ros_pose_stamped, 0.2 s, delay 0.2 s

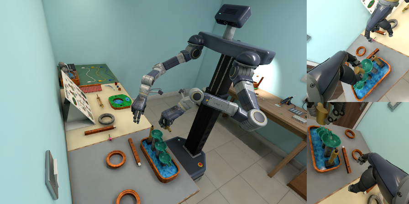R 615 7 181, 1 1 -100, 75 66 1, 80, tips 15 -1 124, 24 94 125, 6 94 125, -10 40 66, -22 39 59. L 538 180 239, 0 0 -100, -96 27 0, 16, tips 14 -30 124, 24 -60 126, 6 -62 125, -10 -43 56, -22 -42 51. Base. Camera 977 646 789, -48 -69 -55, -86 49 14
right_pose: {position: {x: 0.6150, y: 0.0073, z: 0.1815}, orientation: {x: 0.412, y: 0.911, z: 0.003, w: 0.001}}
right_gripper: {position: 0.0799}
right_thumb: {thumb_x: 0.0153, thumb_y: -0.0010, thumb_z: 0.1243}
right_index: {index_x: 0.0239, index_y: 0.0939, index_z: 0.1252}
right_middle: {middle_x: 0.0063, middle_y: 0.0939, middle_z: 0.1253}
right_ring: {ring_x: -0.0101, ring_y: 0.0401, ring_z: 0.0658}
right_little: {little_x: -0.0216, little_y: 0.0393, little_z: 0.0594}
left_pose: {position: {x: 0.5375, y: 0.1797, z: 0.2386}, orientation: {x: -0.606, y: 0.795, z: -0.002, w: 0.000}}
left_gripper: {position: 0.0160}
left_thumb: {thumb_x: 0.0144, thumb_y: -0.0298, thumb_z: 0.1244}
left_index: {index_x: 0.0240, index_y: -0.0596, index_z: 0.1259}
left_middle: {middle_x: 0.0060, middle_y: -0.0620, middle_z: 0.1252}
left_ring: {ring_x: -0.0100, ring_y: -0.0430, ring_z: 0.0559}
left_little: {little_x: -0.0218, little_y: -0.0417, little_z: 0.0510}
base: {forward: 0.0000, left: 0.0000, turn_left: 0.000}

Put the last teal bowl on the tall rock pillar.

right_pose: {position: {x: 0.5817, y: -0.0863, z: 0.1768}, orientation: {x: 0.412, y: 0.911, z: 0.002, w: 0.001}}
right_gripper: {position: 0.0801}
right_thumb: {thumb_x: 0.0154, thumb_y: -0.0010, thumb_z: 0.1244}
right_index: {index_x: 0.0238, index_y: 0.0938, index_z: 0.1252}
right_middle: {middle_x: 0.0062, middle_y: 0.0939, middle_z: 0.1253}
right_ring: {ring_x: -0.0102, ring_y: 0.0400, ring_z: 0.0654}
right_little: {little_x: -0.0209, little_y: 0.0395, little_z: 0.0586}
left_pose: {position: {x: 0.5701, y: 0.1072, z: 0.2255}, orientation: {x: -0.638, y: 0.770, z: -0.002, w: 0.001}}
left_gripper: {position: 0.0013}
left_thumb: {thumb_x: 0.0159, thumb_y: -0.0413, thumb_z: 0.1213}
left_index: {index_x: 0.0220, index_y: -0.0506, index_z: 0.1229}
left_middle: {middle_x: 0.0058, middle_y: -0.0576, middle_z: 0.1236}
left_ring: {ring_x: -0.0099, ring_y: -0.0426, ring_z: 0.0559}
left_little: {little_x: -0.0214, little_y: -0.0416, little_z: 0.0512}
base: {forward: 0.0002, left: 0.0000, turn_left: 0.000}
